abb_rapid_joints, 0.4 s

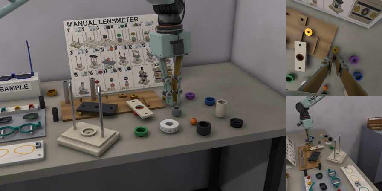R joints -19 69 53 -6 63 127, 1008 306 25, -3 -12 -99, 97 -24 0, 12. Torso joints 203. Base. Camera 194 -435 547, 61 67 -42, 74 -67 -1
MoveAbsJ [-19.3,68.6,52.6,-6.5,62.8,126.6], vmax, fine, tool0;
g_MoveTo 12.3;
Set_torso [202.6];
Set_base [0.0,0.0,0.0];

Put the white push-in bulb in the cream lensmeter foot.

MoveAbsJ [-18.4,68.6,49.6,-2.5,69.3,120.7], vmax, fine, tool0;
g_MoveTo 0.0;
Set_base [-0.1,0.1,0.0];
